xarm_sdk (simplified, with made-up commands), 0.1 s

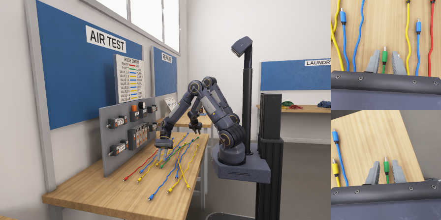R 340 -452 53, -13 -56 -82, -98 22 0, 26. L 468 222 55, 1 58 -82, 100 -3 0, 25. Base. Camera 98 1299 511, 30 -95 -14, -96 -29 -3
right.set_servo_cartesian([339.9, -452.4, 52.9, 179.7, -35.0, -102.3])
right.set_gripper_position(202)
left.set_servo_cartesian([468.3, 221.9, 54.5, -179.8, -35.2, 88.3])
left.set_gripper_position(197)
base.move(0.0, 0.0, 0.0)

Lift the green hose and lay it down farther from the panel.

right.set_servo_cartesian([339.0, -452.5, 37.0, 179.7, -35.0, -102.2])
left.set_servo_cartesian([467.5, 221.9, 37.9, -179.8, -35.0, 88.2])
base.move(-0.1, 0.0, 0.0)
